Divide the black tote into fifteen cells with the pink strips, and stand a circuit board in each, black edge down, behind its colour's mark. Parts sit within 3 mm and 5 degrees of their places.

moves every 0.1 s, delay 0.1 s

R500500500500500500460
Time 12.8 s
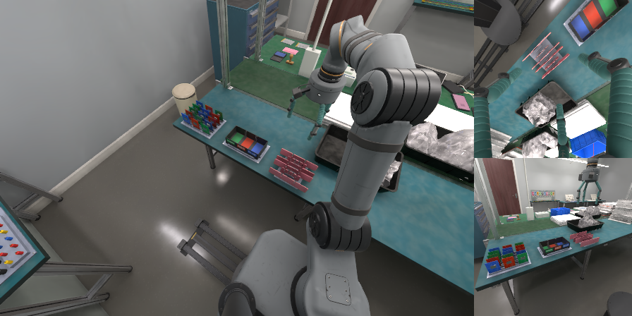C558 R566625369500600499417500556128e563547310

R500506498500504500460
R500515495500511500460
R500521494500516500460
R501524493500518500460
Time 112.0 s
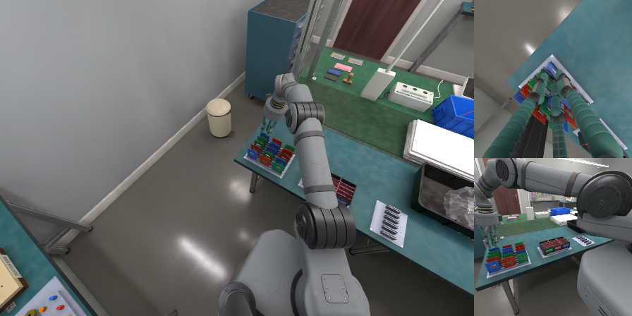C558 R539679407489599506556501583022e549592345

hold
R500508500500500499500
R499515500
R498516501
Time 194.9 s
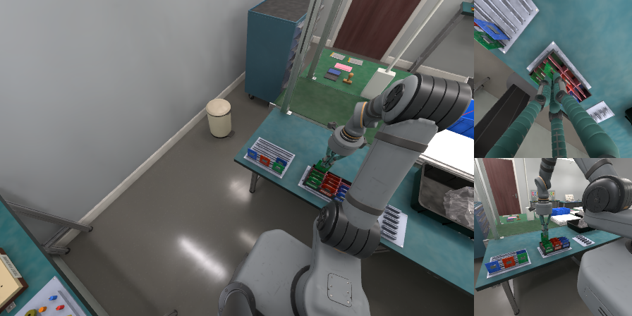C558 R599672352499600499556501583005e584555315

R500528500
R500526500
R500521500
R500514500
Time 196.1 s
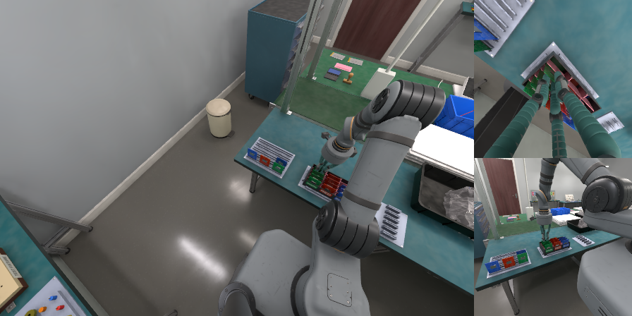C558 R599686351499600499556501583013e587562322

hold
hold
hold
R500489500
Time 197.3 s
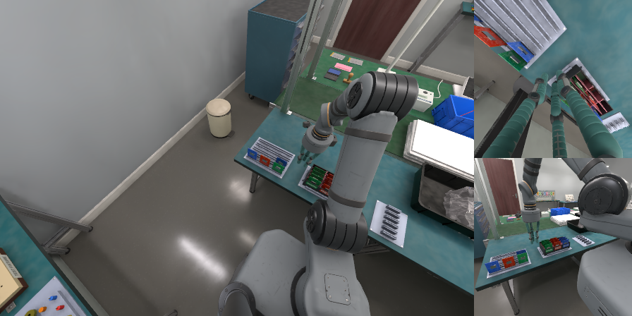C558 R575677359500600499556501583022e570557322

R456503515
R463505512
R473506508
R486504505
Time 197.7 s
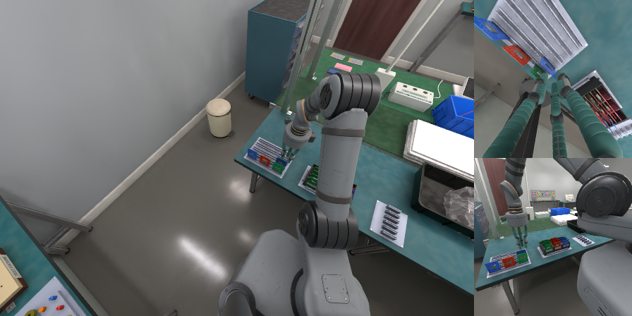C558 R558678365500600499556501583022e558559326

hold
hold
hold
hold
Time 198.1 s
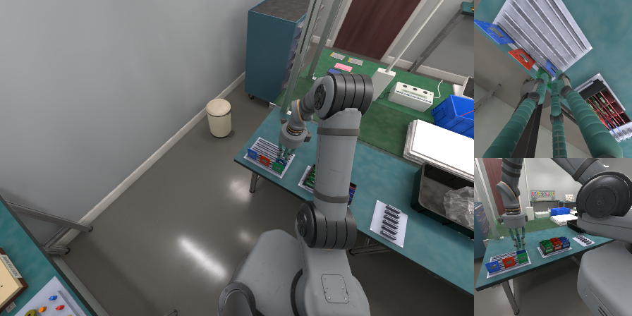C558 R556679365500600499556501583022e555560327

R500508500
R500515500
R500516500
R500512500500500500478
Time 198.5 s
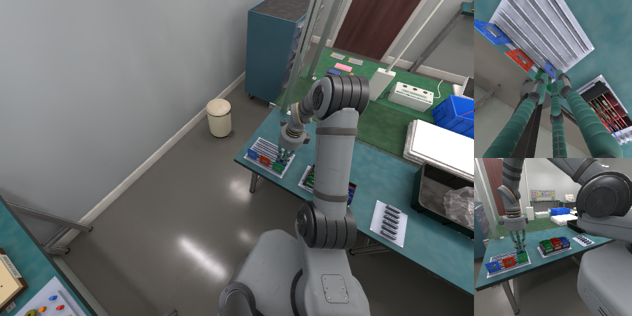C558 R556684365500600499556501583022e555563330

R500508500
R500505500
R500503500
hold
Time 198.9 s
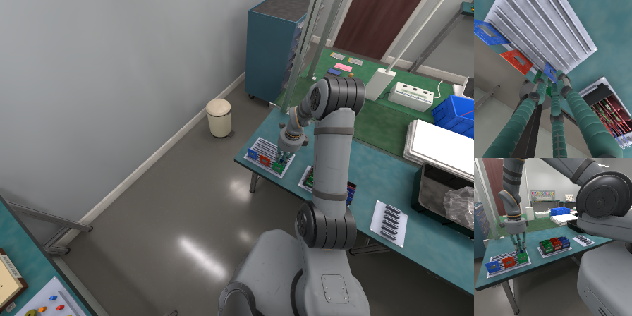C558 R556687365500600499556501583017e555565331

hold
hold
hold
hold
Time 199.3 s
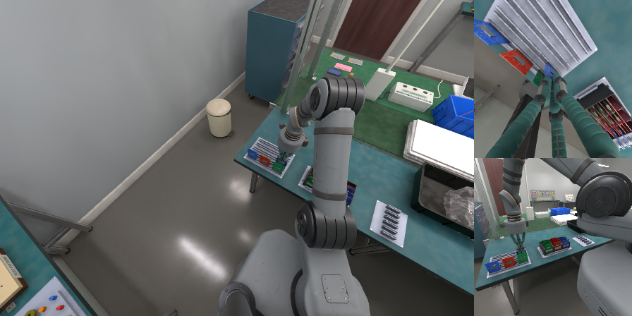C558 R556687365500600499556501583006e555565331

hold
R500486500
R500471500
R500458499
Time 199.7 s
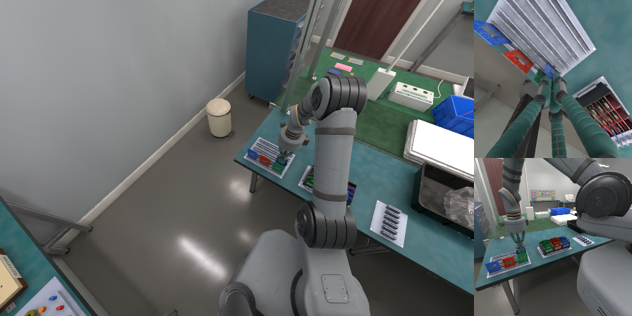C558 R556683365500600499556501583005e555563330

R503452498
R515457493e513478475
R529468486
R542483481
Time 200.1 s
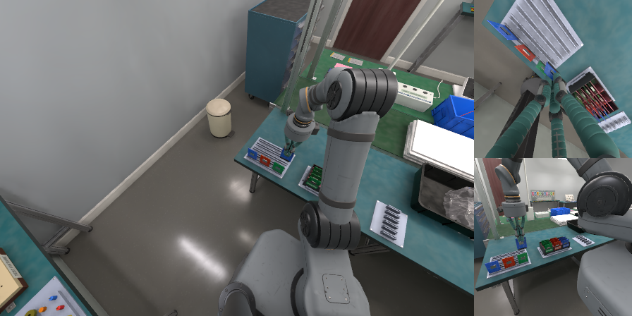C558 R560664363500600500556500583005e557553320

R548495478
R549500477
R549500477
R549500477
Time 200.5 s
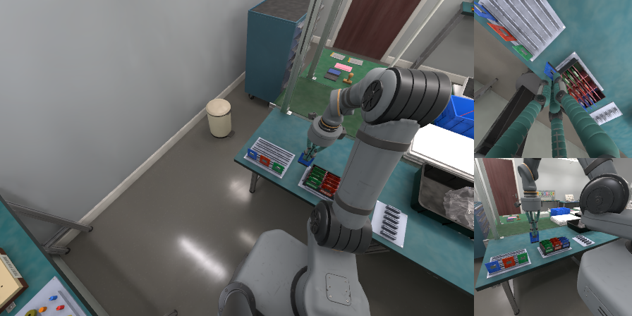C558 R580662354499600500556501583005e569549312

R549500477
R548500478
R549500478
R549500477
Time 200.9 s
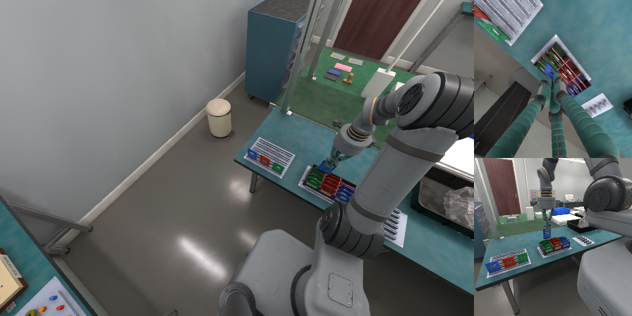C558 R604662343499600499556501583005e585548304

R548501477
R547506478
R543512480
R530519487
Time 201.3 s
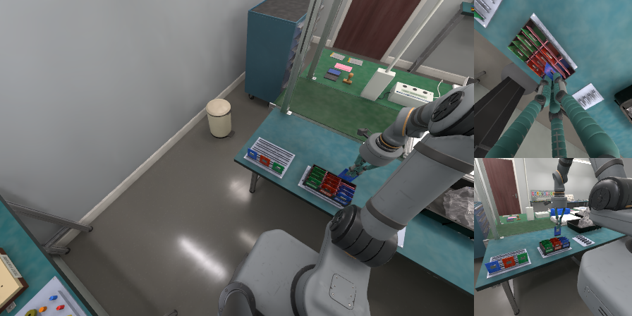C558 R624664334499600499556501583005e598550300

R515522494
R504515498
R500505500
hold
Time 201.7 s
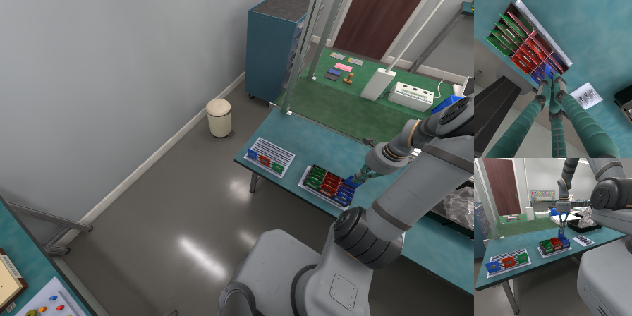C558 R628671332499600499556501583005e603553302

hold
R500511500
R500522500
R501528500
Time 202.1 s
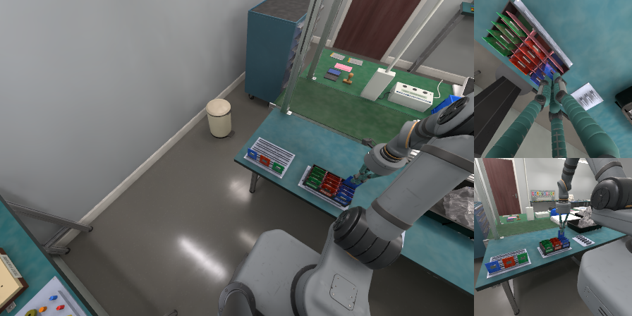C558 R628675332499600499556501583005e605555304

R500527500
R500521500
R500514500
R500509500
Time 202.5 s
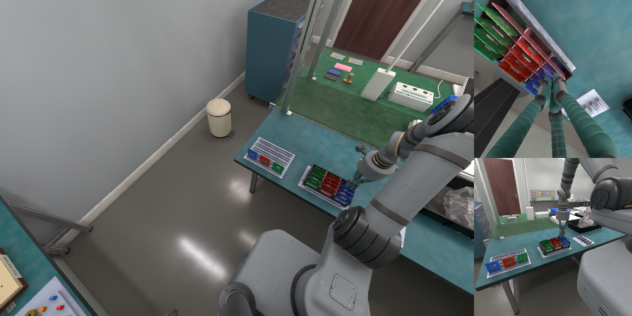C558 R628684332499600499556501583005e608560308

R500505500
R500502500
R500500500500500500510
R500500500500500500507
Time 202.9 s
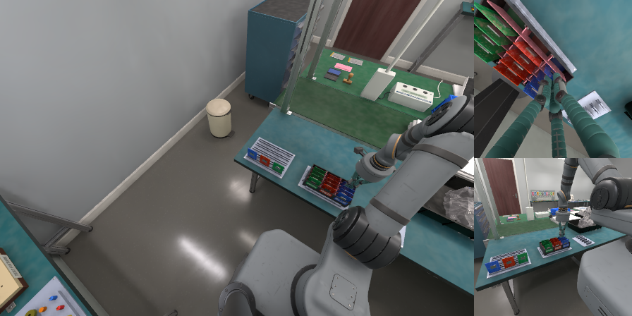C558 R628686332499600499556501583007e609561309

hold
R500500500
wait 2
R500487500
R497475502500500500509
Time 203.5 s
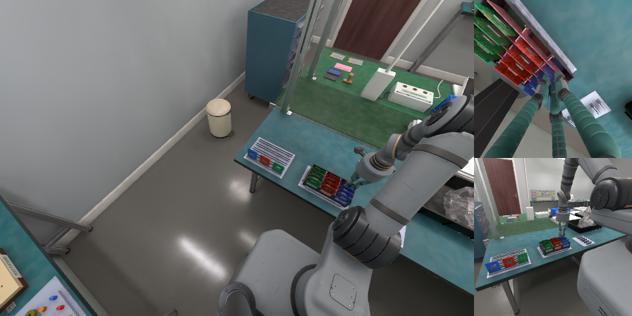C558 R628686332499600499556501583013e608560308

R481476508
R463485515
R454493521
R452498522
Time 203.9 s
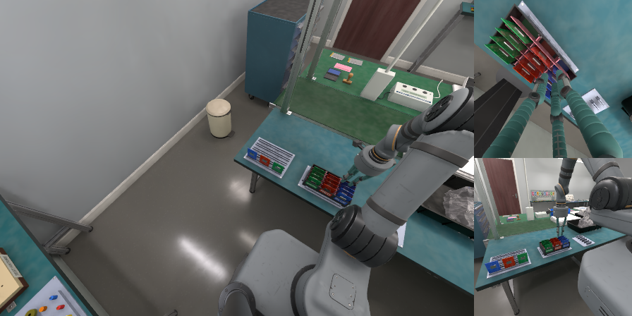C558 R620677336499600500556501583022e600555308

R452500521
R453501520
R452501521
R452501521
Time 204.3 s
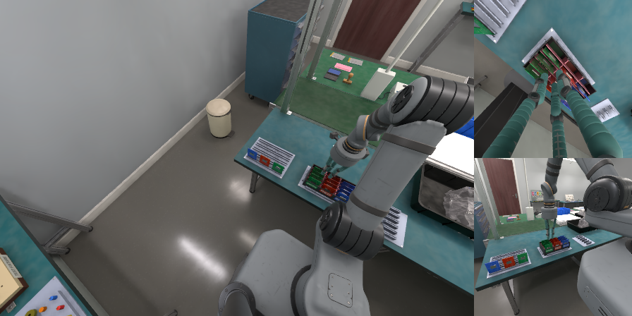C558 R597677346500600499556501583022e582554316

R453500521
R453500521
R452501521
R452501522
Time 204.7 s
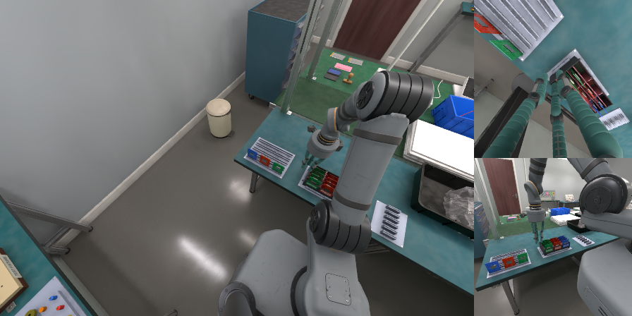C558 R577677355500600499556501583022e568556321

R452500521
R453500521
R453500521
R453501521
